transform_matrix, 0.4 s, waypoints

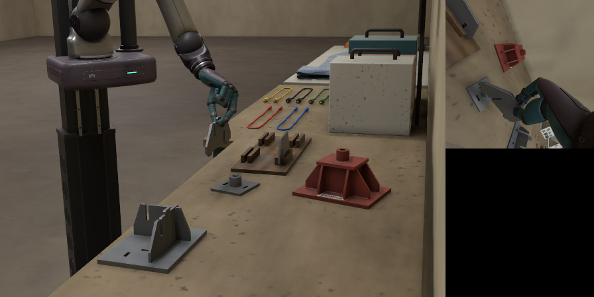R 499 204 176, 39 -37 -84, 69 72 0, 1, tips 15 37 124, 23 53 126, 6 53 126, -10 43 56, -22 42 51. Base. Camera 1930 -482 521, -87 42 -26, 44 90 -2
matrix: -0.604 0.695 0.390 0.499 0.585 0.719 -0.375 0.204 -0.541 0.002 -0.841 0.176; gripper: 0.001; thumb: 0.015 0.037 0.124; index: 0.023 0.053 0.126; middle: 0.006 0.053 0.126; ring: -0.010 0.043 0.056; little: -0.022 0.042 0.051
base: 0.000 0.000 0.000

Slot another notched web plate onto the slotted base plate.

matrix: -0.604 0.695 0.391 0.616 0.591 0.719 -0.365 0.070 -0.535 0.011 -0.845 0.187; gripper: 0.000; thumb: 0.016 0.055 0.117; index: 0.021 0.043 0.122; middle: 0.005 0.044 0.121; ring: -0.010 0.042 0.056; little: -0.021 0.041 0.051
